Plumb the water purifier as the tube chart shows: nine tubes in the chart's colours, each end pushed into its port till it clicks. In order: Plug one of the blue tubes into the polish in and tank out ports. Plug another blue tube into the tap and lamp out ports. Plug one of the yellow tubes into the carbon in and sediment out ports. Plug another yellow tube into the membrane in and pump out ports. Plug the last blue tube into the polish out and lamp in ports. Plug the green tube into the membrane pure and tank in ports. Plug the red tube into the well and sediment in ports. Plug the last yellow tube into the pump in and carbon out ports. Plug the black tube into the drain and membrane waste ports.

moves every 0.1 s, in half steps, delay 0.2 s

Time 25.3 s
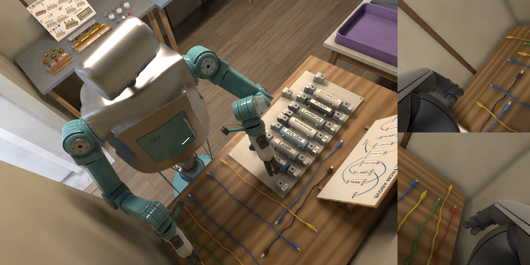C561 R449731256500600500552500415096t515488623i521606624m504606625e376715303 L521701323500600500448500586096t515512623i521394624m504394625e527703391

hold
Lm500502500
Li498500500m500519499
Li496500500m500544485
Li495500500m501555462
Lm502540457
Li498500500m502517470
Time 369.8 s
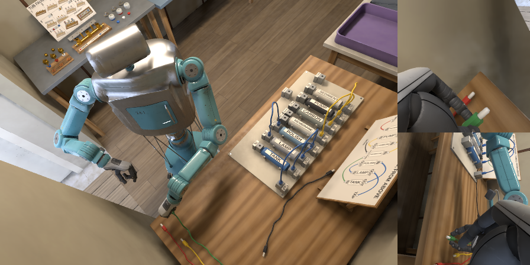C561 R375739325505585447600500508017t515524624i515570625m506543574e290721377 L416772294501600496574502568003t515467624i516442625m506455563e477731369

L527420523475528496500
L531422523475528496500
L535424524475528496500
L536424526475528496500
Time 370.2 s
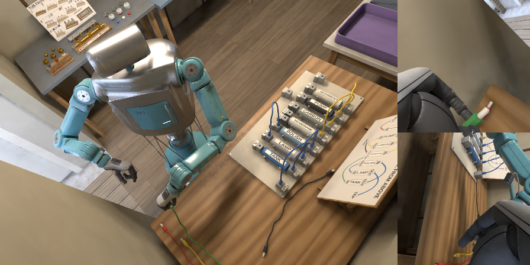C561 R375739325505585447600500508017t515524624i515570625m506543574e290721377 L422751297501597476586512550003t515467624i516442625m506455563e488728370

L536424526475528496500
L536424526476528497500
L535424524476528497500
L537426523475528496500
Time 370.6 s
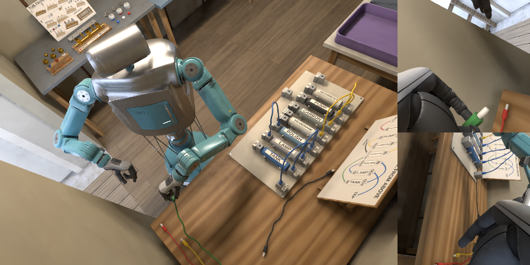C561 R375739325505585447600500508017t515524624i515570625m506543574e290721377 L428737302498592460594516531003t515467624i516442625m506455563e500723373

L538426525475528496500
L538426525475528496500
L537426523475528496500
R504502499 L537426523473528496500
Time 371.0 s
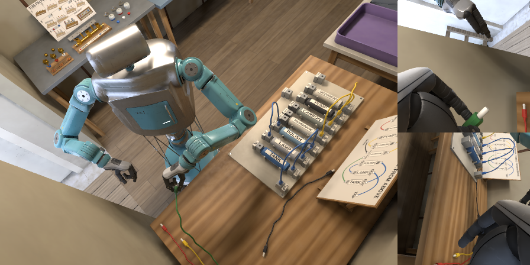C561 R375739325505585447600500508017t515524624i515570625m506543574e290721378 L437718307489582443599516505003t516467624i516442625m506455563e510717376

R511504494 L540428525474528498500
R523508486499502498500 L546436529476528497500
R535510478498502494500 L551444532475528496500
R546514472496502493500 L556456534475526496500
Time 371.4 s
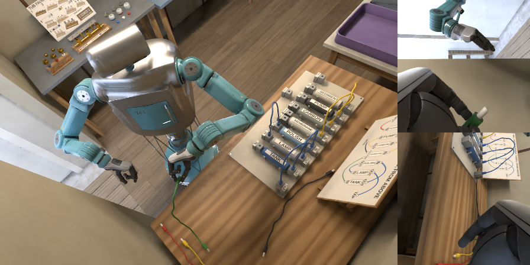C561 R376740324504585447600500508017t515524624i515570625m506543574e291722377 L445701312478570432597512481003t515467624i516442625m506455563e517710380

R552518468496504493500 L558468535478524497500
R558520466498504494500 L550482530482520497500
R558518466497504492500 L536496520489514497500
R558518466496504493500 L520510510494508500500
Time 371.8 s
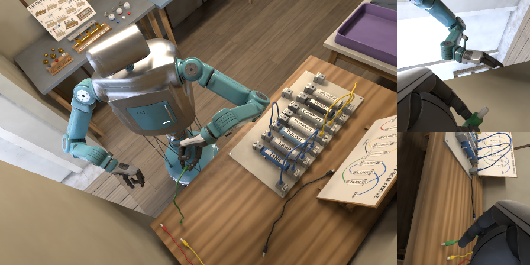C561 R385743318507583445600495506017t515524624i515570625m506543574e300728373 L456691320466557425592504461003t515467624i516442625m506455563e524707388

R556520466496502493500 L508520504
R556520466496502493500 L503526501
R554524467496504493500 L499528498
R553530470496504493500 L496532493t503484495
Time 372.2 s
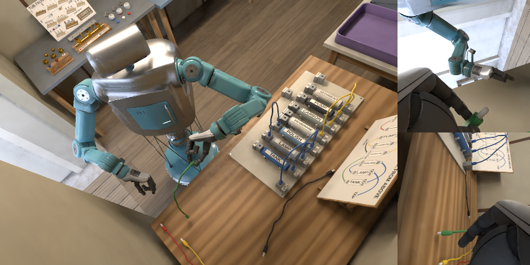C561 R398747311510582443599491504017t515524624i515570625m506543574e311733368 L461692323461553425589501454003t515467624i516442625m506455563e526709393

R548538473497504492500 L494536487
R542546475497504492500 L492542482
R539552477496502493500 L488546477499500498500
R534550480496502493500 L486544477
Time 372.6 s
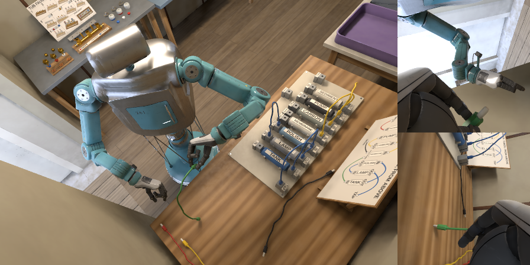C561 R409753304512580441599486501017t515524624i515570625m506543574e322736367 L460698321461553425589501454003t516467624i516442625m506455563e525712395

R528544484497504492500 L489538480
R520532489 L493528485
R513520494 L495516491
R507508496497500499500 L497508497
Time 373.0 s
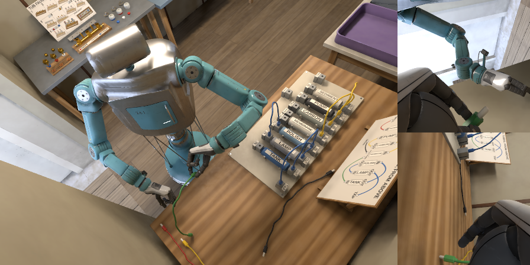C561 R416763300515578439598481500017t515524624i515570625m506543574e329739368 L458707317461553425589500454003t516467624i516442625m506455563e522716394

hold
hold
hold
hold
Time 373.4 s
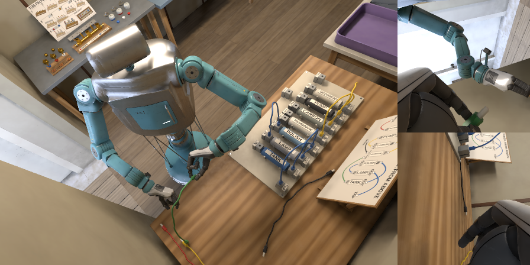C561 R419766298515577438598480499017t515524624i515570625m506543574e331740369 L457710316461553425589500454003t516467624i516442625m506455563e521717394

hold
L503500501
hold
hold
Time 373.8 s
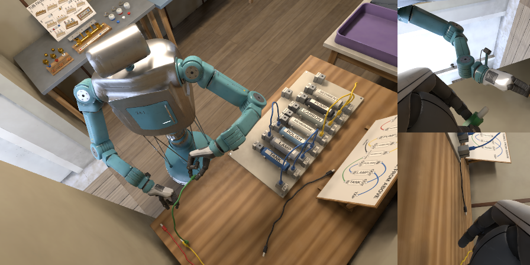C561 R419766298515577438598480499017t515524624i515570625m506543574e331740369 L457710316461553425589500454003t516467624i516442625m506455563e521717394

hold
hold
hold
hold
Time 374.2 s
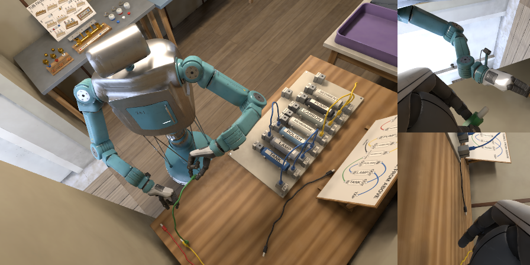C561 R419766298515577438598480499017t515524624i515570625m506543574e331740369 L457710316461553425589500454003t516467624i516442625m506455563e521717394

hold
hold
hold
hold
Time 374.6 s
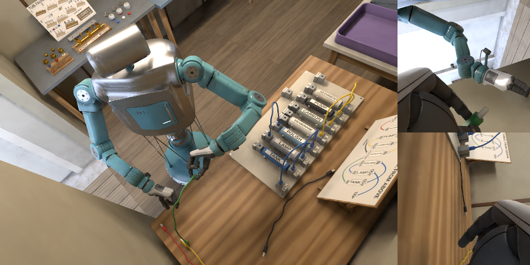C561 R419766298515577438598480499017t515524624i515570625m506543574e331740369 L457710316461553425589500454003t516467624i516442625m506455563e521717394

hold
R499496504
R499490511 L500498500
R497482516
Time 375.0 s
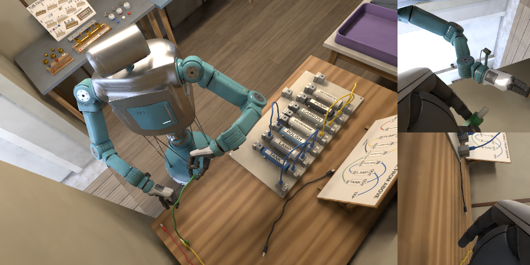C561 R419766298515577438598480499017t515524624i515570625m506543574e331740369 L457710316461553425589500454003t516467624i516442625m506455563e521717394

R496478518 L500494500
R496484512 L500482500
R499496503 L500470500
R503510491 L500454500
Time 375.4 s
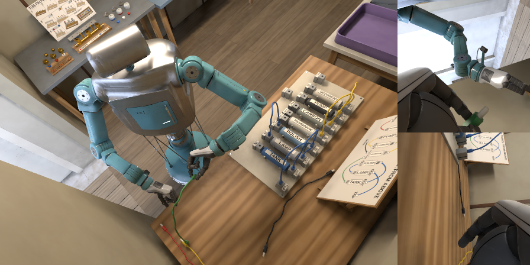C561 R418763301516577438598480499017t515524624i515570625m506543574e329740370 L457709316461553425589500454003t516467624i516442625m506455563e521717394

R505522484 L500442500
R503522484 L499436498
R503514489 L500436500
R502506493 L502442506
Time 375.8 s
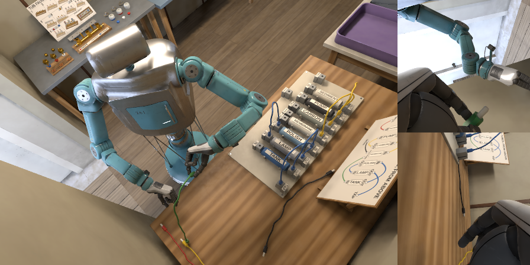C561 R418764300515577438598480499017t515524624i515570625m506543574e330740369 L457700316461553425589500454003t516467624i516442625m506455563e522713390

R501502497 L504450513
L509466527
L512480536
L515492546
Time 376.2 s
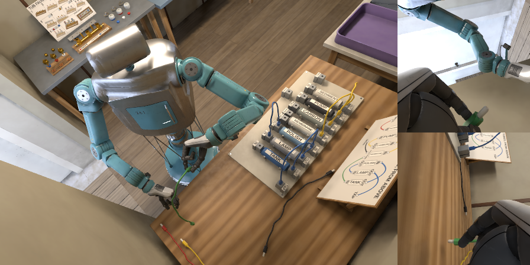C561 R419766298515577438598480499017t515524624i515570625m506543574e331740369 L458688317461553425589500454003t516467624i516442625m506455563e522707385

L516498549
L515500552
L515500550
L516500547
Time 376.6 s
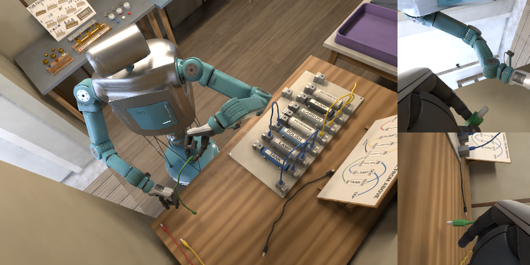C561 R419766298515577438598480499017t515524624i515570625m506543574e331740369 L461685326461553424589500454003t516467624i516442625m506455563e527706392

L515500544
L511500532
L507502521
L504502511
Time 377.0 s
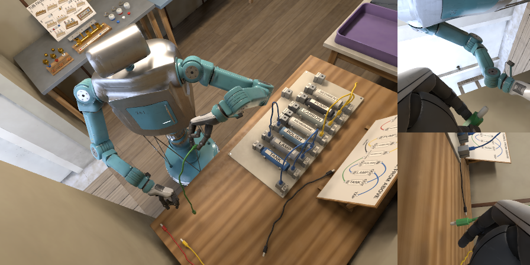C561 R419766298516577438598480499017t515524624i515570625m506543574e331740369 L464685337461553424589500454003t516467624i516442625m506455563e530706402

L502504506
L500506500
L499510498
L500516500
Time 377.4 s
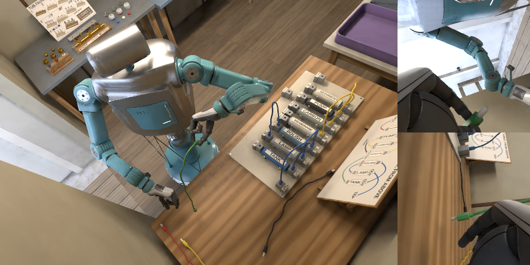C561 R419766298515577438598480499017t515524624i515570625m506543574e331740369 L465685340461553425589500454003t516467624i516442625m506455563e530707404

L500520500
L500520500e498510513
L500520500
L500520500
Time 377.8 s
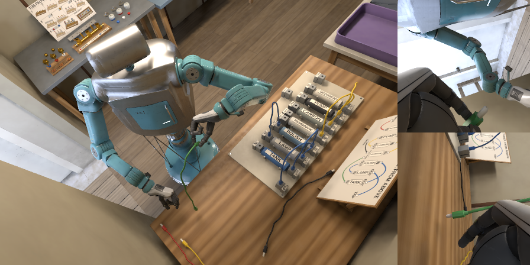C561 R419766298515577438598480499017t515524624i515570625m506543574e331740369 L465688340461553425589500454003t516467624i516442625m506455563e529710406

L500522500
L499522498
L497524497
L496528493
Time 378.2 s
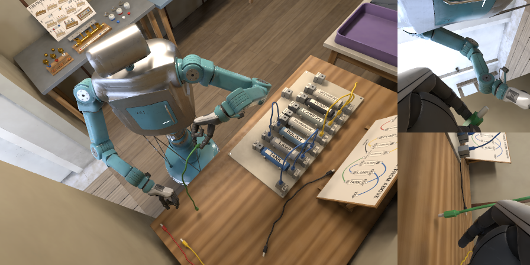C561 R419766298515577438598480499017t515524624i515570625m506543574e331740369 L465693340461553425589500454003t516467624i516442625m506455563e529712408

L494534487
L492540482
L489544478
L489542478
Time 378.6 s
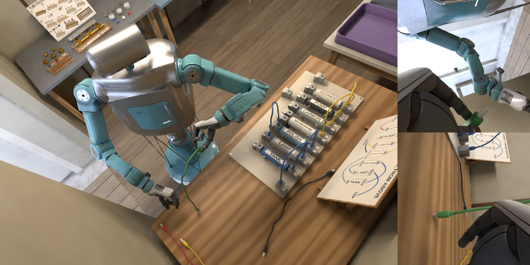C561 R419766298515577438598480499017t515524624i515570625m506543574e331740369 L464699338461553425589500454003t516467624i516442625m506455563e527716409

L489536480
L493526485500500500500
L495516491
hold
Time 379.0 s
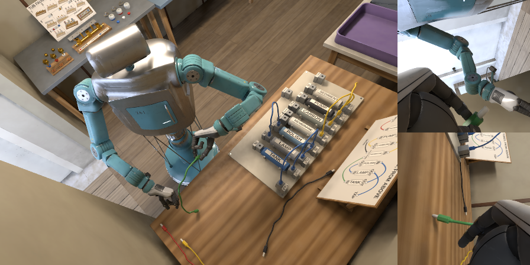C561 R419766298515577438598480499017t515524624i515570625m506543574e331740369 L462707334461553425589500454003t516467624i516442625m506455563e524721409

hold
hold
L500500500
hold
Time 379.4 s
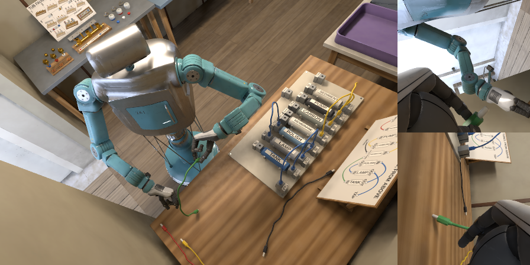C561 R419766298515577438598480499017t515524624i515570625m506543574e331740369 L461710333461553425589500454003t516467624i516442625m506455563e523722409

hold
R511500503501500497500
R523502507
R540504514499502496500
R555504520
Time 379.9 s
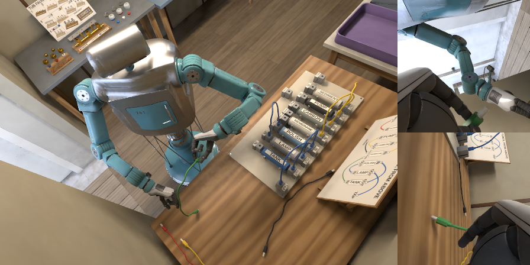C561 R420766299516577439598479499017t515524624i515570625m506543574e331740369 L461710333461553425589500454003t516467624i516442625m506455563e523722409

R561504520497502497500
R561504518496504495500
R553514508
R544522494499502496500
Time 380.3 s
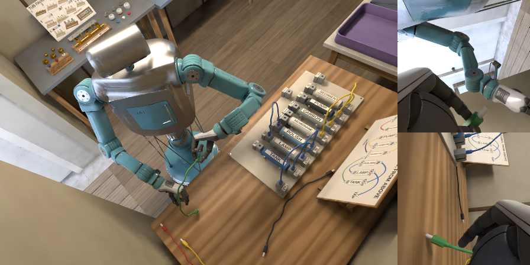C561 R432767302517576437597476498017t515524624i515570625m506543574e340742371 L461710333461553425589500454003t516467624i516442625m506455563e523721409

R534532480
R525538475499500498500
R518536473499500498500
R511530475 Lt501484494
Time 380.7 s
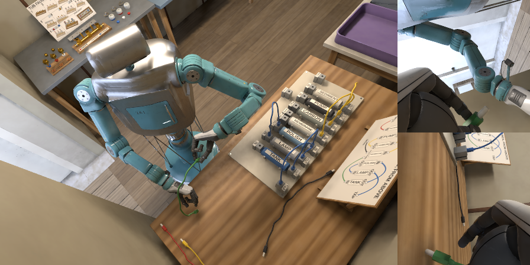C561 R441773300518575436597474497017t515524624i515570625m506543574e350742372 L461710333461553425589500454003t516467624i516442625m506455563e523721409

R506520481
R503512489e501490485
R500506494e498494488
Re498498494
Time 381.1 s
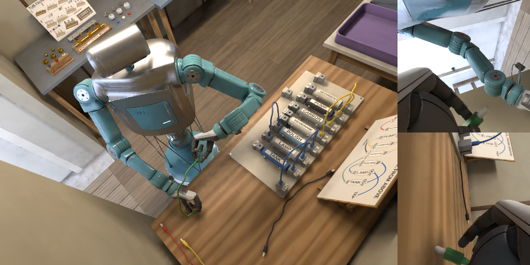C561 R443778295518575436596473496017t515524624i515570625m506543574e354740368 L461710333461553425589500454003t516467624i516442625m506455563e523721409

R500500500
hold
hold
hold
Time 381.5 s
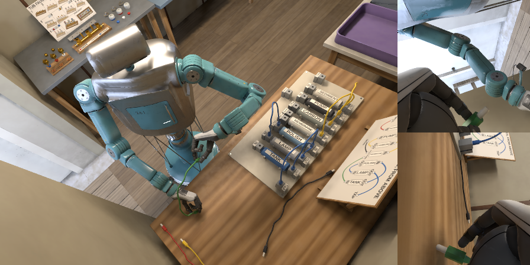C561 R443779295518575436596473497017t515524624i515570625m506543574e354739367 L461710333461553425589500454003t516467624i516442625m506455563e523722409

R502500499t500505500i500496500
hold
hold
R499502498t500504500i500496500
Rt500504500i500496500
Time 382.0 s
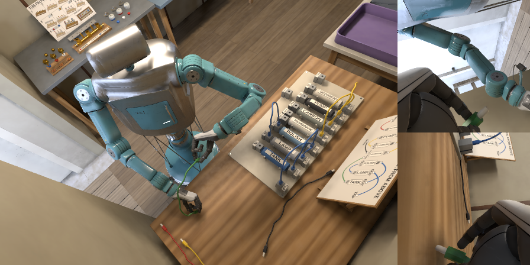C561 R443779295518575436596473497012t515528624i516567625m506543574e354739367 L461710333461553425589500454003t516467624i516442625m506455563e523722409

R500500500t500504500i500496500
Rt500504500i500496500
Rt500504500i500496500
Rt500502500i500497500
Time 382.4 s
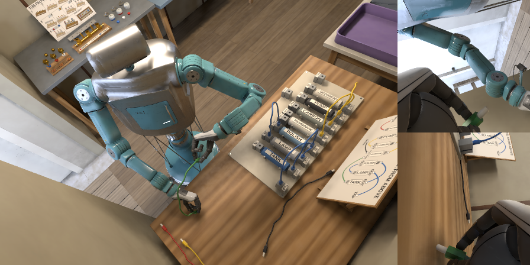C561 R443779295518575436596473497006t515533624i516563625m506543574e354739367 L461710333461553425589500454003t516467624i516442625m506455563e523722409

Rt500505498i500494498m500500499
Rt501511496i502488496m500500497
Rt502516494i503484494 L500502500
R497492499501498502500m500500497 L498508494500496500500
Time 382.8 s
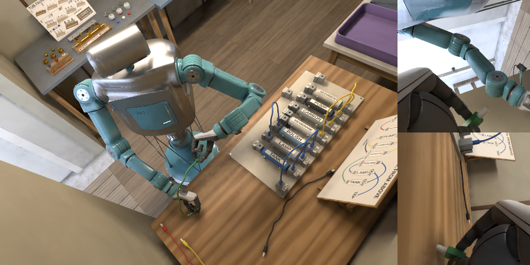C561 R443779295518575436596473497003t515534624i515561625m506543574e354739367 L461710333461553425589500454003t516467624i516442625m506455563e523722409

R491482499501494502500t501516494i502484494m500500497 L496518487500490500500
R480466503501490504500t501516495m500500497 L492534477501482502500
R468452506503486508500m500500497 L489550468501476502500
R458440508503482509500 L487564460501470502500
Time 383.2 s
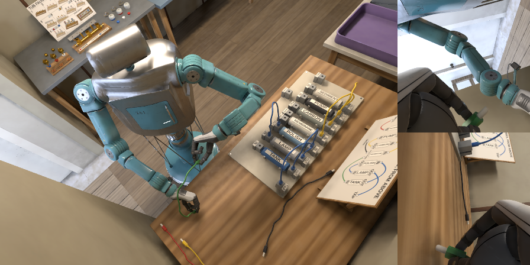C561 R443777295519575437597474498002t515535624i516560625m506544570e352738365 L461712331464553423590500457003t516467624i516442625m506455563e523723409

R449434513503478509500m500500497 L489572453501464502500
R442430517503476509500 L490574451503462501500
R441428520506476511500m500500497 L492574452503462501500
R450426521506476511500 L496576451501462502500
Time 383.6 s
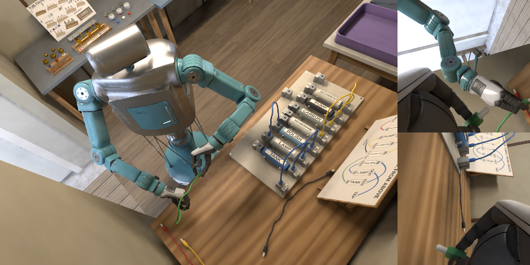C561 R433763297523577441597481512002t515535624i516560625m506544567e339733358 L459727321483553417598502481003t516467624i516442625m506455563e518729412

R461422522506476511500m500501498 L498576450501462502500
R474418523506474511500 L496574449501462502500e422554499
R487412523504474511500 L491574448501462502500e410554494
R495408523504476511500 L484572446503462501500e399550489
